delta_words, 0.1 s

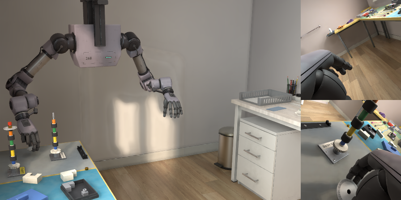R -566 578 1512, 1 100 0, 65 -1 -76, 47, tips 15 16 125, 23 77 126, 5 78 126, -11 41 63, -27 38 57. L 106 518 1854, -7 96 -26, -38 22 90, 96, tips 15 12 123, 26 -105 124, 5 -106 125, -16 -106 122, -40 -102 103. Base. Camera 1379, 0 22 97, 100 0 0

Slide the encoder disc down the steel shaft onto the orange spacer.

R right 3 up 25 near 4 cw 2 close 15t500503500i500498500m500498500r500500500l500500500 L right 0 B500500500
